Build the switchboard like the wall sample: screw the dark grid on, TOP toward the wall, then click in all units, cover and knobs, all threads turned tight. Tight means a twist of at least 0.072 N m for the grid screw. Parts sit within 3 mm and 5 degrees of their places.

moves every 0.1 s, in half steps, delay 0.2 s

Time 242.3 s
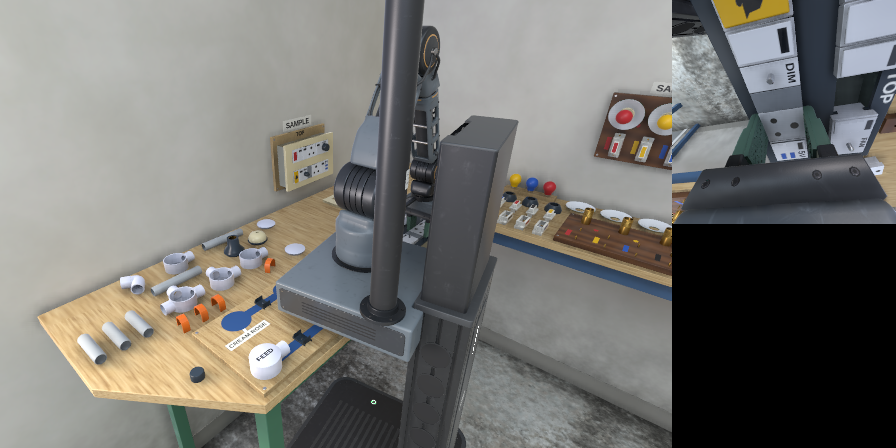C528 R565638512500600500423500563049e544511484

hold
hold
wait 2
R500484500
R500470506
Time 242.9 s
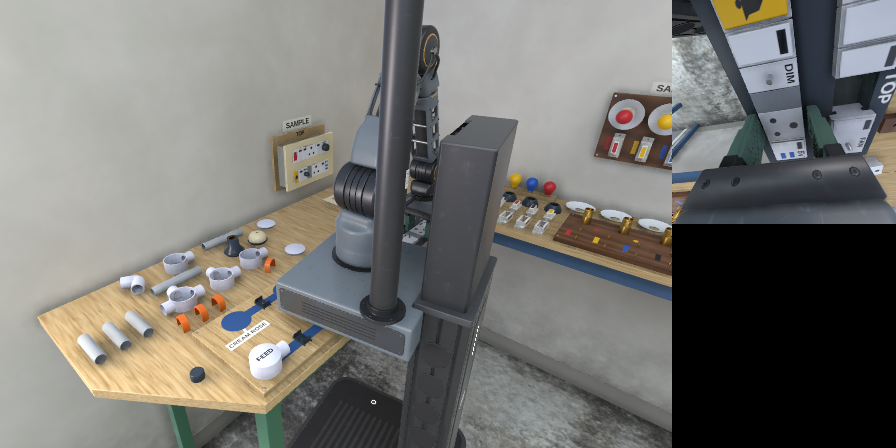C528 R565638512500600500422500563054e544510484

R500470530500498500500
R502478560
R502488586500496500500
R502496600500492500500
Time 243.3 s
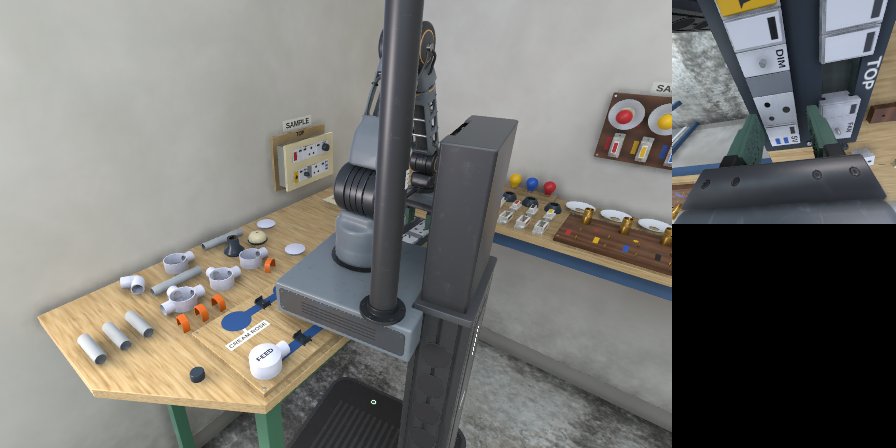C528 R565632519500600500422500563054e541509483

R502500606500492500500
R502502608500492500500
R502500608500490500500
R504500608502490500500
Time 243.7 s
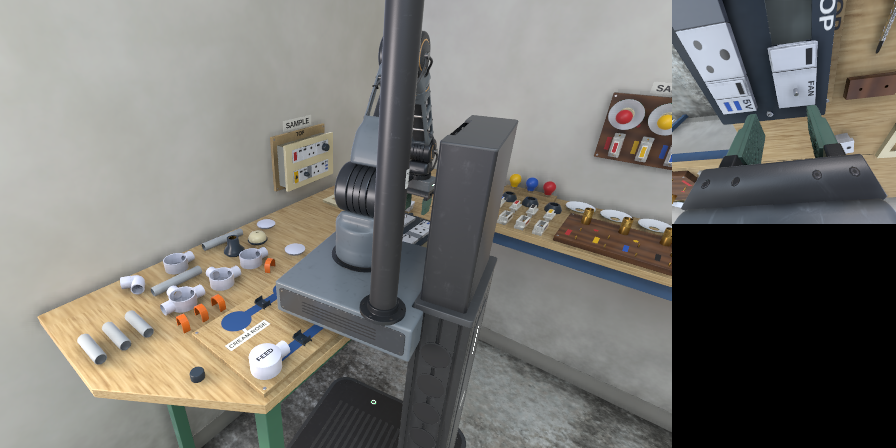C528 R566632542500600500418500558054e542515495

R504500608502490500500
R502500608500492500500
R502502608500492500500
R502506602502492500500
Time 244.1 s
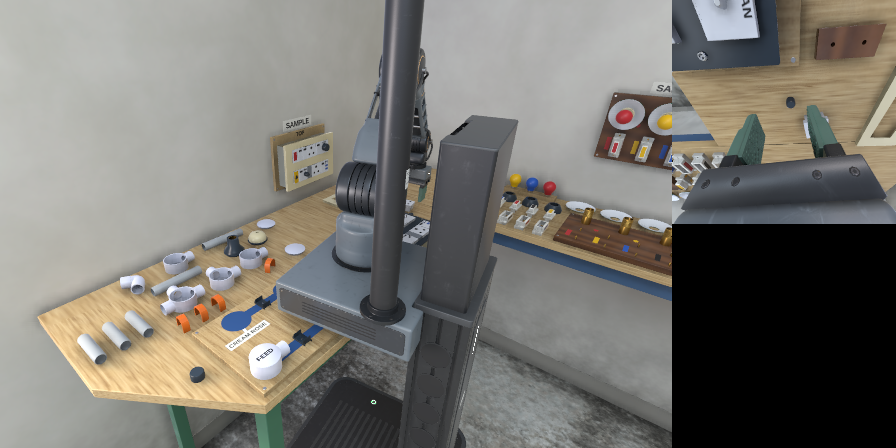C528 R567631566500600499414500552054e543526507

R502522578
R502538550
R502542524
R502534506
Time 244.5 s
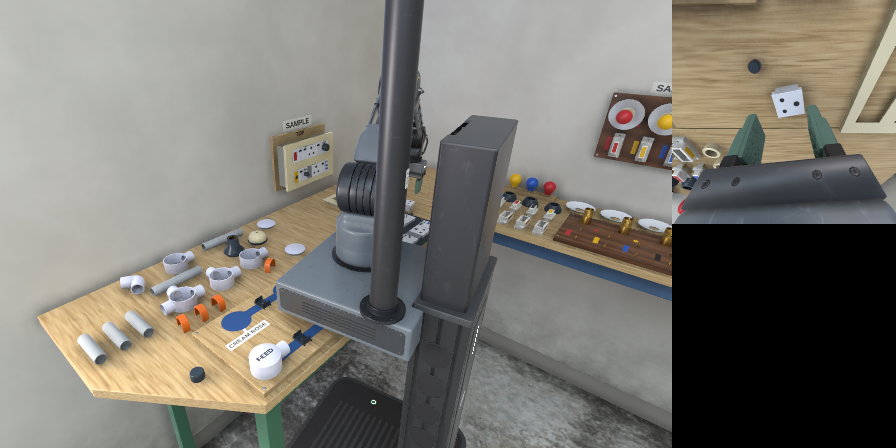C528 R568636584500600500413500549054e544539518

R500518498
hold
hold
hold
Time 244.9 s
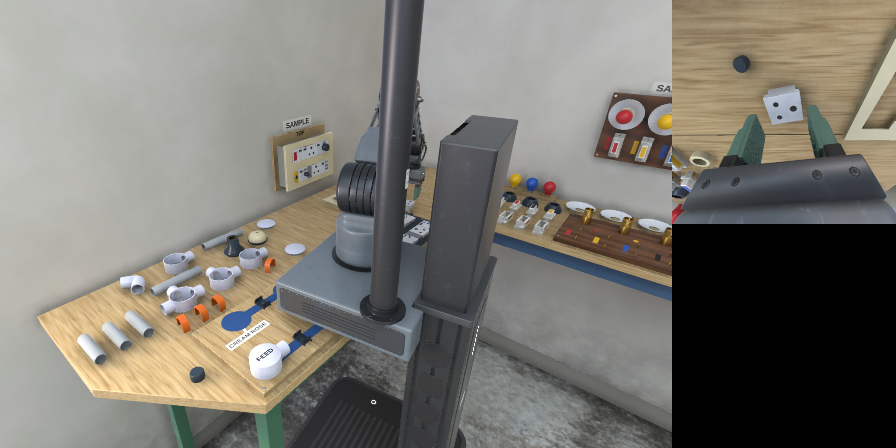C528 R568641584500600500413500549054e544542519

R500512500500498500500
R500526500500496500500
R500530502
R500526502
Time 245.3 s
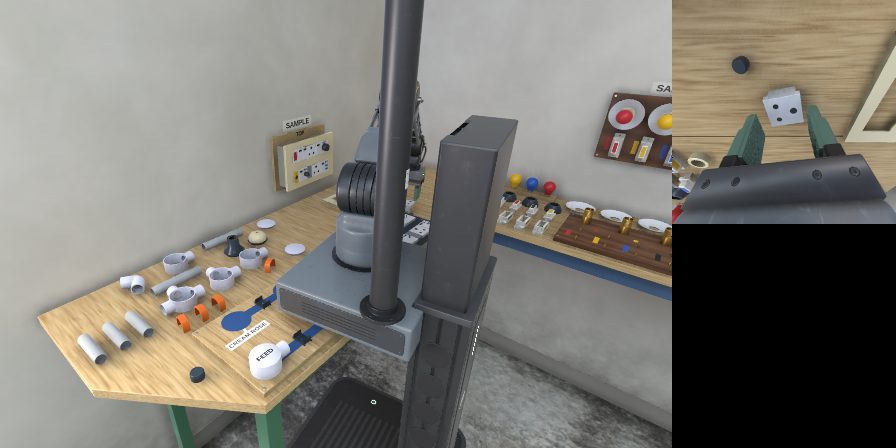C528 R568643584500600500412500548054e544542519

R498520500
R500512500
R500504500
hold
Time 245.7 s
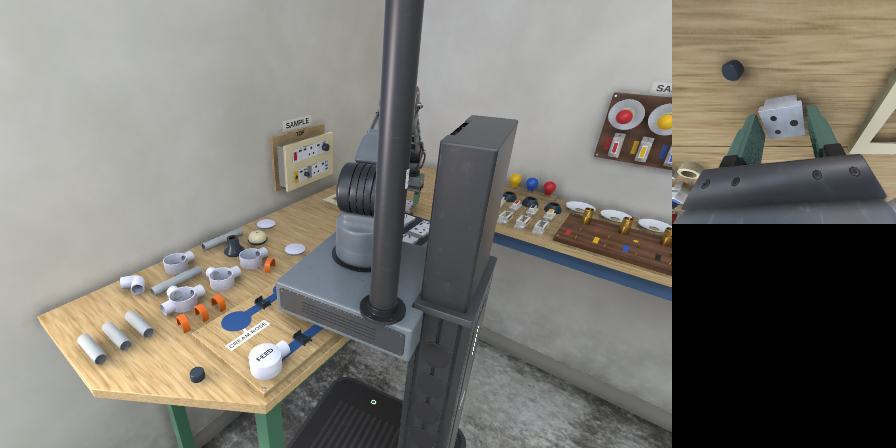C528 R568648585500600500412500547054e545546521

R500500498500500500478
hold
R500500500
hold
hold
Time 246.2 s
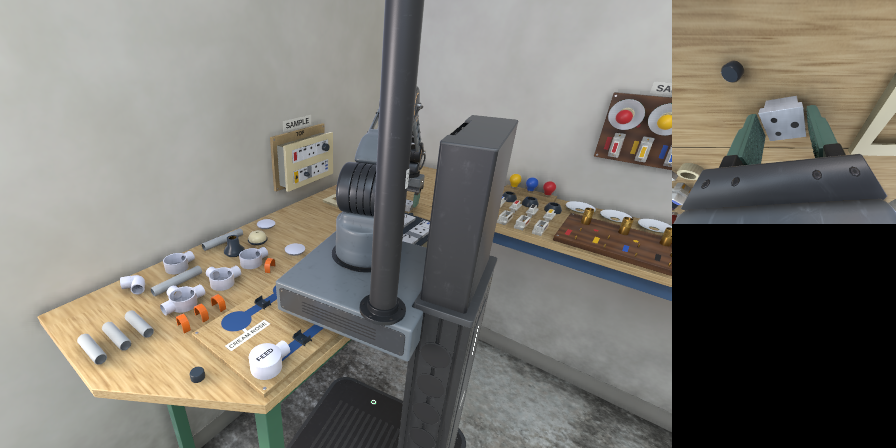C528 R568648584500600500412500547046e545546521

hold
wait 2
R500484500
R500466500
R498444496
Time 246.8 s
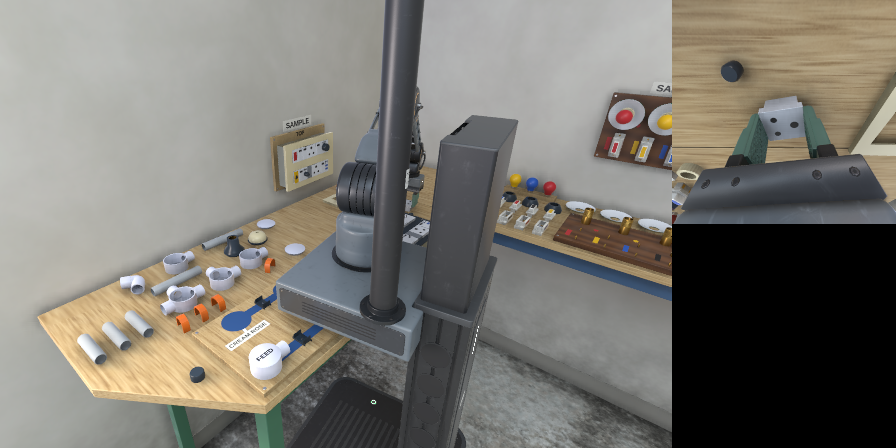C528 R568647585500600500412500547045e545545521

R496432488
R488430462
R480438432498502500500
R474458410498506500500
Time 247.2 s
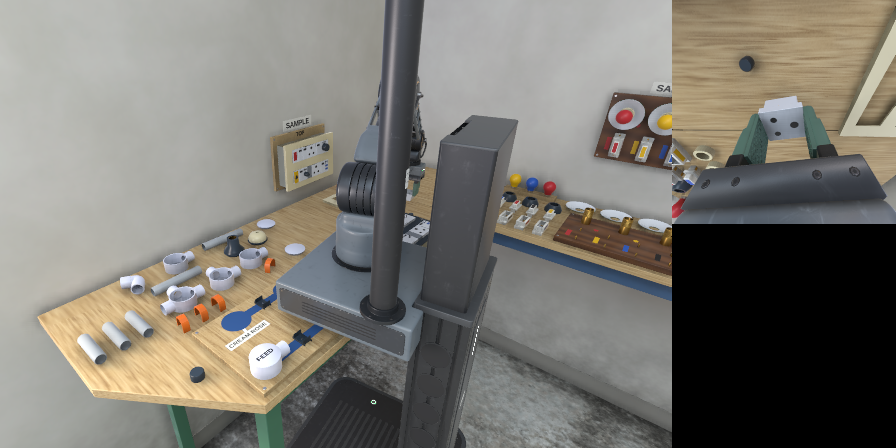C528 R566633581500600501412500547045e543534515

R470482400500508500500
R468496398500510500500
R468500396498510500500
R468500396498510500500
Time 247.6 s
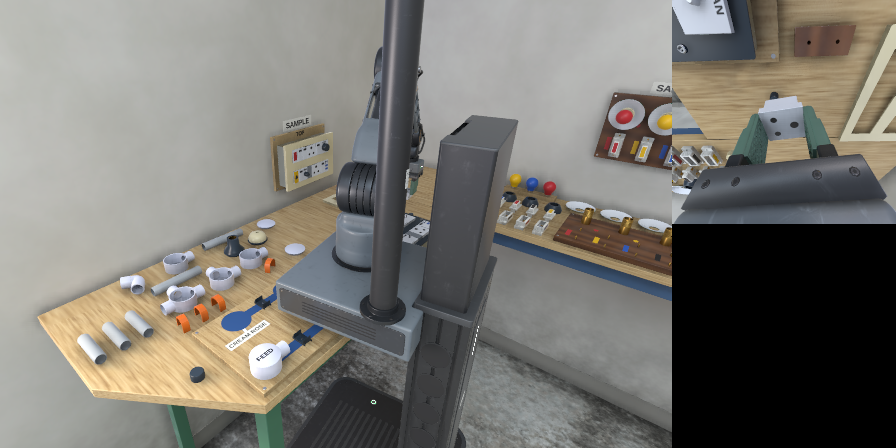C528 R561628563500600501414500551045e539522505

R470500396500512500500
R470500396500512502500
R470502400498510502500
R472502412498508500500
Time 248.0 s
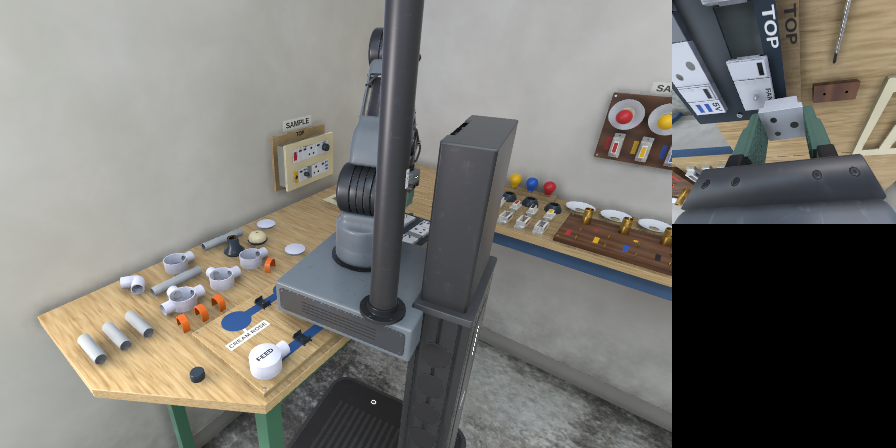C528 R553627537500600501419500559045e534510488

R478504430498506500500
R486512454
R494518476
R498514490500500500500
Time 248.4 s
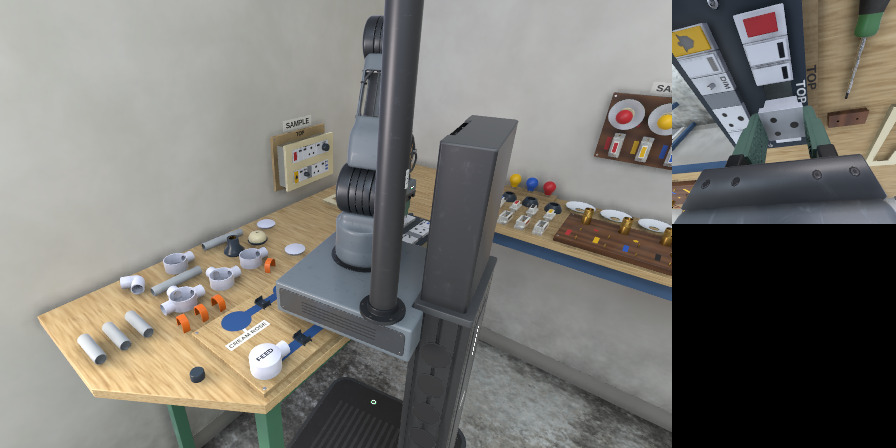C528 R548629521500600500422500563045e531506480

R498504498
hold
hold
R500508502
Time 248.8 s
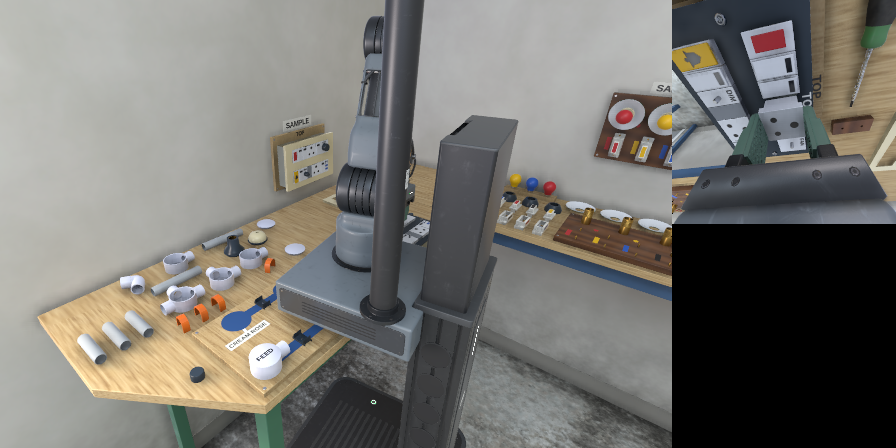C528 R547631520500600500422500563045e532506481

R500518500
R500520502
R500516502
R500510500
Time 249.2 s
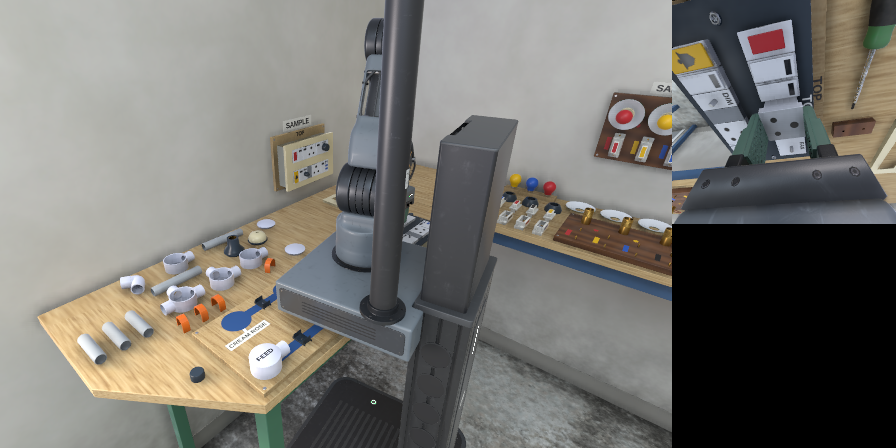C528 R547633520500600500422500563045e533507483

hold
hold
hold
R500510500
R500520500
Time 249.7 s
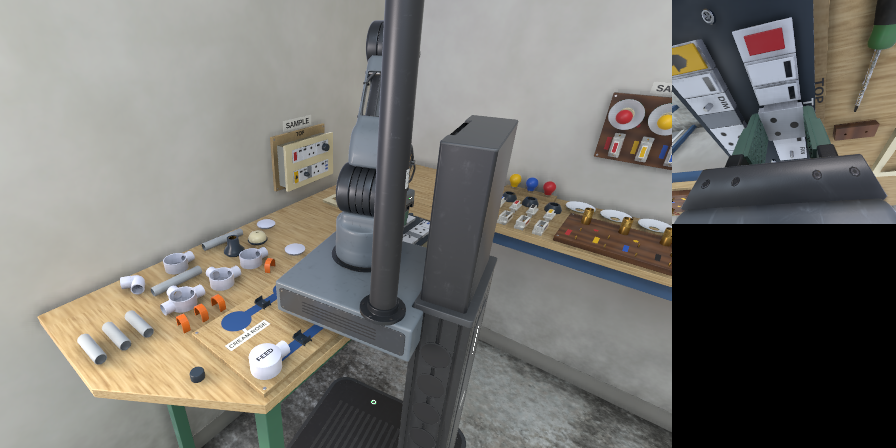C528 R547635520500600500422500563045e533508486

R500524500
R500524500
R500526500
R498532500
